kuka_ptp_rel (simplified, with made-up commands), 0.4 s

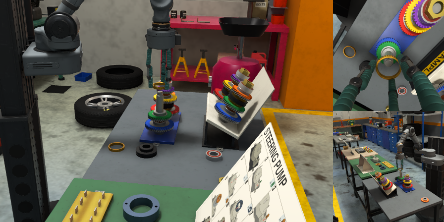R joints 72 -68 26 113 -12 47 10, 443 -174 174, 0 0 -100, 45 89 0, 56. Torso joints 823. Base. Camera 216 -1430 583, 18 91 -38, 98 -19 2

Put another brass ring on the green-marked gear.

PTP_REL {A1 2.02, A2 -2.29, A3 9.44, A4 1.71, A5 3.60, A6 -13.13, A7 3.89}
GRIP(50.4)
